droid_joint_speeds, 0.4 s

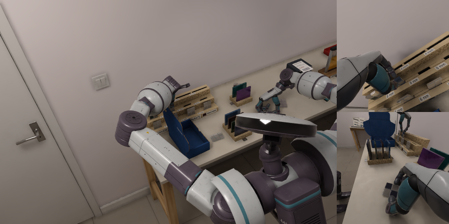R joints 97 66 -80 73 130 -76 -53, 679 -453 2, -39 23 -89, 52 86 0, 26, tips 24 25 134, 25 88 135, 8 55 92. L joints 134 27 -116 81 72 -53 65, 930 73 139, 1 0 -100, -100 1 -1, 12, tips 22 -39 153, 30 -72 154, 6 -72 154. Torso joints 419. Base. Camera -408 534 1361, 70 -23 -67, -41 -91 -11

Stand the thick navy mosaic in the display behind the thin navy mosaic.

[0.00, 0.00, 0.00, 0.00, 0.00, 0.00, 0.00, 0.91, 0.000, 0.009, -0.007, 0.003, -0.005, -0.001, 0.000, 0.000, -0.011, 0.13, 0.03, 0.15, 0.01, 0.37, -0.27, 0.19, 0.72, -0.003, 0.010, 0.000, 0.000, -0.016, 0.000, 0.000, -0.016, -0.001, -0.001, 0.000, 0.000, 0.000]
